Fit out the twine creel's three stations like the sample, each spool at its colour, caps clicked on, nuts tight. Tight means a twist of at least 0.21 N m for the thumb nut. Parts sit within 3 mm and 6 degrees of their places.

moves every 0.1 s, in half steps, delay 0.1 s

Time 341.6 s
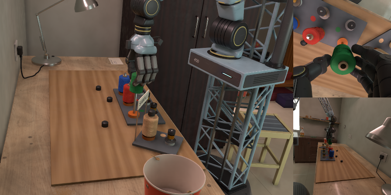C525 R505610534500600500557500418047t500465676i530528677m500536678r470529677e569455580

R502506501t500509498
R500510500
R500510500t500507499m500491499r500501500
Rt500506499i500501500
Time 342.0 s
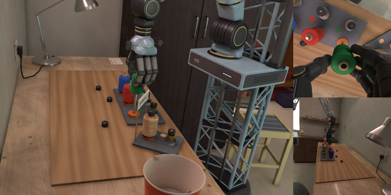C525 R505611534500600500557500418047t500466676i530527677m500536679r470527677e568455580

Rt500505499m500492498
Rt500503499m500492498r500502500
Ri500502500
R500502500
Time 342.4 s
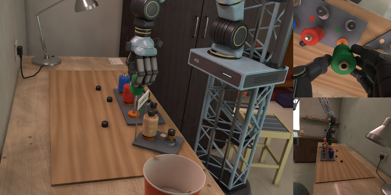C525 R505612534500600500557500418048t500465676i530528677m500536679r470529677e568456579

R500518500t500506499i500500501m500490498r500499500
R500534500t500508498i500498500m500489498r500498500
R500548500t500509498
R500552500
